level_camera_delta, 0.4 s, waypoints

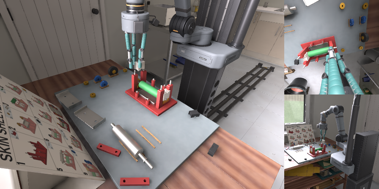R -22 293 614, 0 100 -1, -95 0 32, 27. Base. Camera 467, 2 60 80, 100 -3 0

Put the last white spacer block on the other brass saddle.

R499514502501498500489 B500500500
